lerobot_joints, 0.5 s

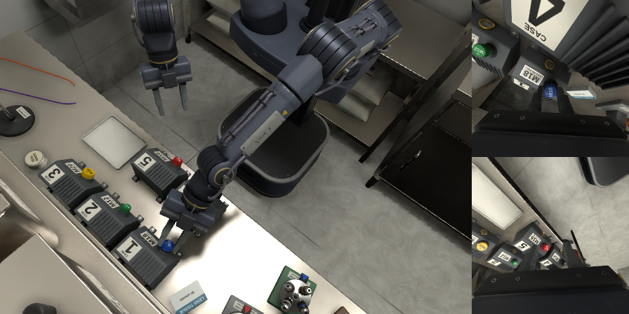R joints 22 56 59 87 -61 61 -11, 563 -60 165, 19 31 -93, -86 51 0, 50. L joints -7 71 -11 52 -38 16 61, 801 157 78, 71 1 -71, -34 88 -33, 27. Torso joints 467. Camera 893 351 840, -42 -26 -87, -64 77 8
{"right_j1.pos": 22.3, "right_j2.pos": 56.2, "right_j3.pos": 59.1, "right_j4.pos": 86.5, "right_j5.pos": -61.1, "right_j6.pos": 60.9, "right_j7.pos": -10.8, "right_grip.pos": 45, "left_j1.pos": -7.4, "left_j2.pos": 70.7, "left_j3.pos": -10.8, "left_j4.pos": 52.2, "left_j5.pos": -38.2, "left_j6.pos": 16.3, "left_j7.pos": 60.5, "left_grip.pos": 24, "t1.pos": 467.2}

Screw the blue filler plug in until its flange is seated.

{"right_j1.pos": 22.3, "right_j2.pos": 56.2, "right_j3.pos": 59.1, "right_j4.pos": 86.5, "right_j5.pos": -61.1, "right_j6.pos": 60.9, "right_j7.pos": -10.8, "right_grip.pos": 45, "left_j1.pos": -2.0, "left_j2.pos": 70.4, "left_j3.pos": 1.7, "left_j4.pos": 52.1, "left_j5.pos": -58.4, "left_j6.pos": 20.5, "left_j7.pos": 1.7, "left_grip.pos": 0, "t1.pos": 467.1}
